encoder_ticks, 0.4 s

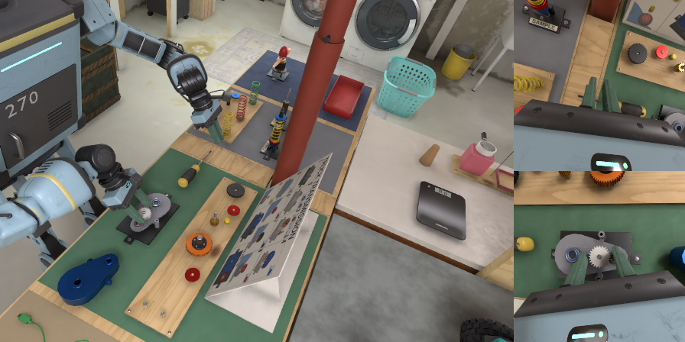R joints 80 27 -94 118 -146 80 81, 431 -45 51, 51 13 -85, 25 -97 0, 46. L joints 49 49 -39 120 -141 90 50, 491 285 115, 51 2 -86, 6 -100 1, 12. Torso joints 498. Base. Camera 841 -521 884, -17 68 -71, 91 39 16
2959,2361,974,3385,392,2961,2967,46,2601,2605,1606,3408,448,3071,2621,12,498,0,0,2048

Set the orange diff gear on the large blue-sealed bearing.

2968,2362,983,3394,406,2971,2964,46,2601,2605,1606,3408,448,3071,2622,12,499,0,0,2048
